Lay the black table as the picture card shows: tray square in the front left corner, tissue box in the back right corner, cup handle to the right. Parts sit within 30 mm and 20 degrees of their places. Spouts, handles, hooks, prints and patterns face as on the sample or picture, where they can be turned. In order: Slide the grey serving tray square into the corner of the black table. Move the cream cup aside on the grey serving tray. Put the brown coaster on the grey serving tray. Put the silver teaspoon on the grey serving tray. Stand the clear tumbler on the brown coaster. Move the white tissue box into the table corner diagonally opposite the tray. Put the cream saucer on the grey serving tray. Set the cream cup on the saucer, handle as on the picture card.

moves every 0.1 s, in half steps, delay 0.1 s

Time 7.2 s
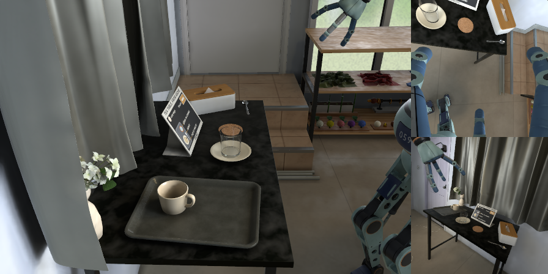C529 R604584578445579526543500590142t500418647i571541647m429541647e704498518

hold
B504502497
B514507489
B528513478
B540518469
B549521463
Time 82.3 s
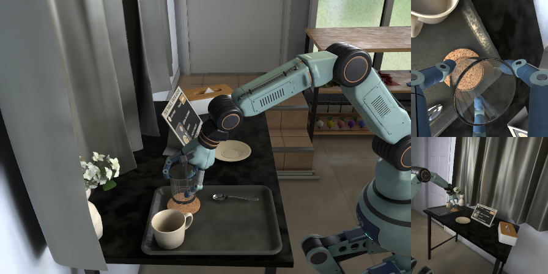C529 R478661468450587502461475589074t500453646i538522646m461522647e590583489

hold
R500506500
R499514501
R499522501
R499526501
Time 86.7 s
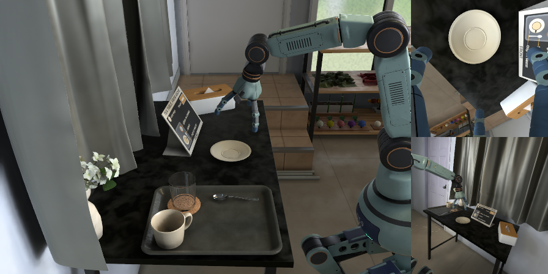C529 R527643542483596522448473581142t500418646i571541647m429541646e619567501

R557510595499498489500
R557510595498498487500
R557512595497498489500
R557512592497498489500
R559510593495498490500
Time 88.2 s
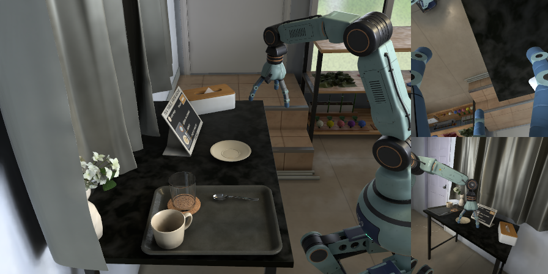C529 R560649592499599512440490579142t500418646i571541647m429541646e612570516

B501497501
B503493503
B505489504
B507485505
B508481506
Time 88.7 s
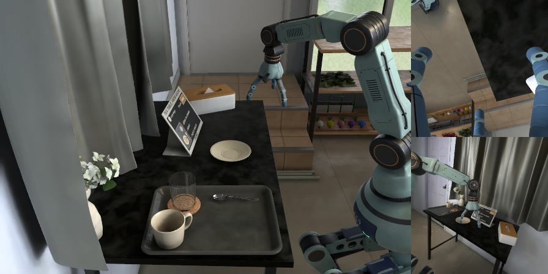C529 R557649594499599512439490579142t500418646i571541647m429541646e611570518

B510478508
B511475509
B512472510
B513470510
B514467511
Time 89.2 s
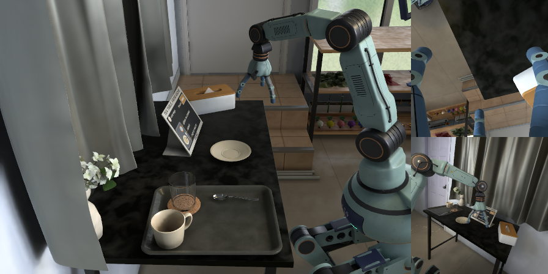C529 R547649603499599512437490577142t500418646i571541647m429541646e603570528

B515466512
B516464513
B517463513
B517462514
B517462514
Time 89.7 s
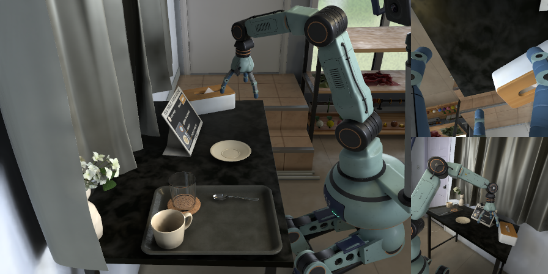C529 R530649616498599512433490574142t500418646i571541647m429541646e591570544

B517461514
B517461513
B517462513
B516464513
B516465513
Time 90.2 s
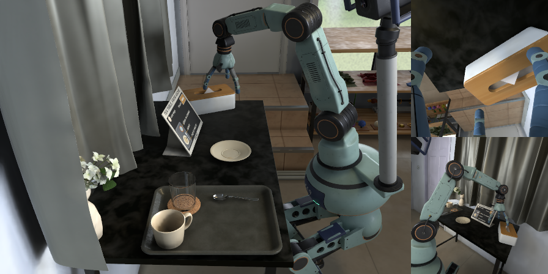C529 R512649629498599512429490570142t500418646i571541647m429541646e576570560

B515467512
B514469511
B513471510
B511474509
B510477508
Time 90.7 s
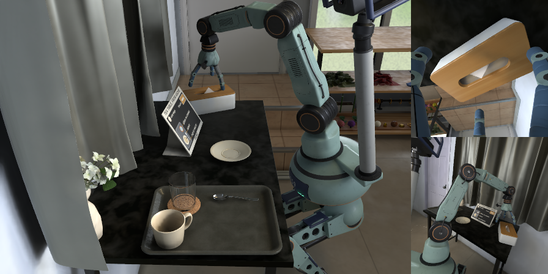C529 R496649639497599512427490567142t500418646i571541647m429541646e563570573

B508481507
B507484505
B505488504
B504491503
B502495502
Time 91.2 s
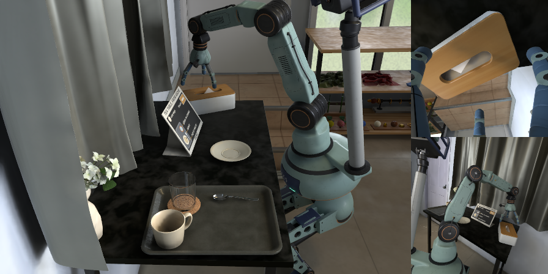C529 R488649644497599512425490565142t500418646i571541647m429541646e555570580

hold
hold
hold
Rt500497499i503502499m497502499
Rt500488494i511506494m489506494
Rt500479486i519511487m481511487
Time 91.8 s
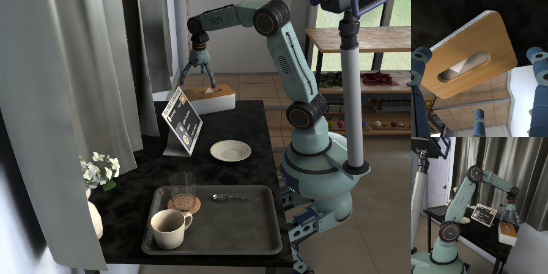C529 R488649644497599512425490565142t500418646i571541647m429541646e554570581

Rt500477483i521512484m479512484
Rt500483486i516509486m484509487
Rt500492492
hold
hold
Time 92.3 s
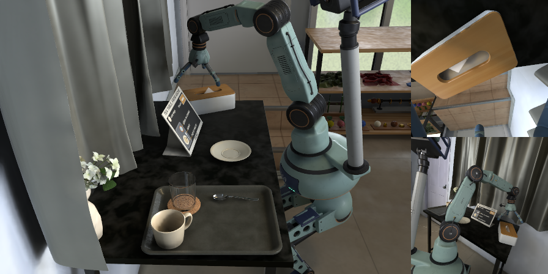C529 R488649644497599512425490565142t500391628i594554630m406554630e554570581

R500508500t500504503i496498502m503498502
R501520499t500512510i489494508m511494508
R500536497500502500500
R501550496t500504504i495497503m509495506
R500560497t500503503i497498502m502499501
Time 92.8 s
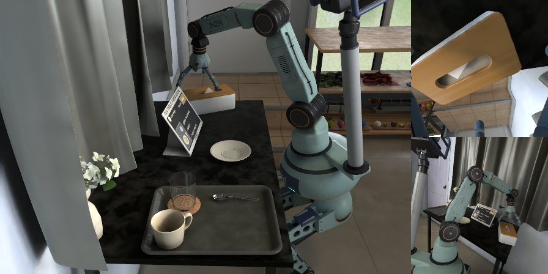C529 R488654644497599512425490566142t500402636i585549637m414550636e554570581

R501562499t500499500m503498502
R500554500t500503502i495497504m506496504
R499542499t500501501i501501500m501499501
R499530499t500502501i501500500
R500518500
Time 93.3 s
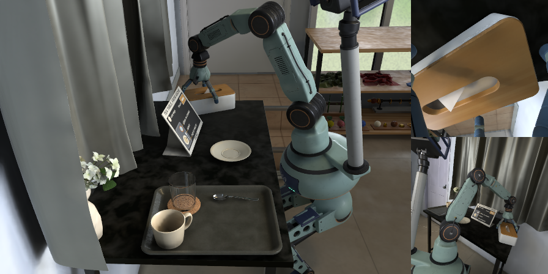C529 R488668643497599512425490566142t500404638i582547639m419547639e550572583

R501508501
hold
R500500500
hold
Rt500505504i494497504m505497504
Rt500512508i489494508m511494508
Ri489494508
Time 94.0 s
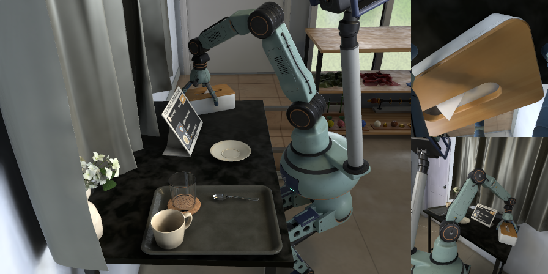C529 R488670643497599512425490566142t500405639i583547639m418547639e550572584

Rt500511505i490494505m511494505
Ri499500500m500500499
Rt500503501i488494505m512493505
Rt500511503i476487507m524486508
Rt500518504i466480508m536479509
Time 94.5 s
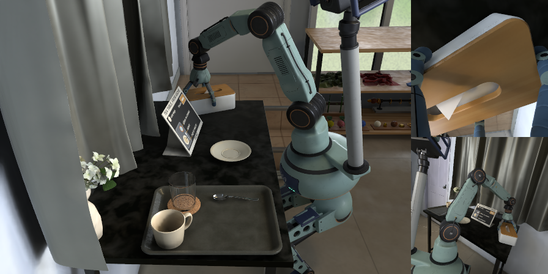C529 R488670643497599512425490566142t500418646i572542645m426543644e550572584

Rt500518504i469483507m533481508
Rt500517504i473486506m532482507
Rt500517504
hold
Rm531481507
R500500500
R500492500
R499478499
R490452496500492500500
